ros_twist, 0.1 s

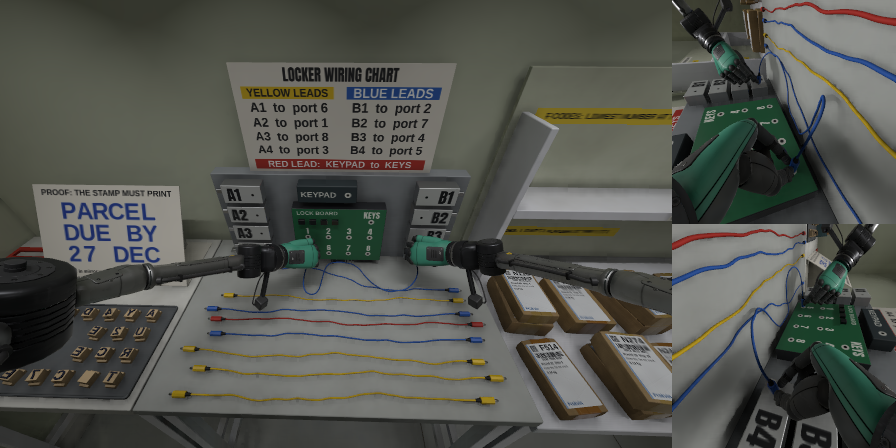R 640 -225 69, 76 -1 -65, 2 100 1, 0, tips 14 38 123, 16 57 125, 7 43 71, -10 42 62, -21 39 56. L 646 79 59, 79 -3 -61, 3 100 0, 0, tips 14 -38 124, 17 -55 125, 7 -44 68, -10 -41 60, -22 -40 54. Base. Head 0 36. Camera 110 0 610, 78 0 -63, 0 -100 0

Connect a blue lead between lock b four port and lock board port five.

right_twist: {linear: {x: 0.000, y: 0.000, z: 0.000}, angular: {x: 0.00, y: 0.00, z: 0.00}}
right_gripper: {position: 0.012}
right_thumb: {thumb_x: -0.002, thumb_y: -0.022, thumb_z: 0.002}
right_index: {index_x: 0.000, index_y: 0.000, index_z: 0.000}
right_middle: {middle_x: 0.000, middle_y: 0.000, middle_z: 0.000}
right_ring: {ring_x: 0.000, ring_y: 0.000, ring_z: 0.000}
right_little: {little_x: 0.000, little_y: 0.000, little_z: 0.000}
left_twist: {linear: {x: 0.000, y: 0.000, z: 0.000}, angular: {x: 0.00, y: 0.00, z: 0.00}}
left_gripper: {position: 0.000}
left_thumb: {thumb_x: 0.008, thumb_y: 0.016, thumb_z: -0.001}
left_index: {index_x: 0.001, index_y: -0.003, index_z: -0.009}
left_middle: {middle_x: 0.000, middle_y: 0.000, middle_z: 0.000}
left_ring: {ring_x: 0.000, ring_y: 0.000, ring_z: 0.000}
left_little: {little_x: 0.000, little_y: 0.000, little_z: 0.000}
cmd_vel: {linear: {x: 0.000, y: 0.000}, angular: {z: 0.00}}
head: {pan: 0.00, tilt: 0.00}
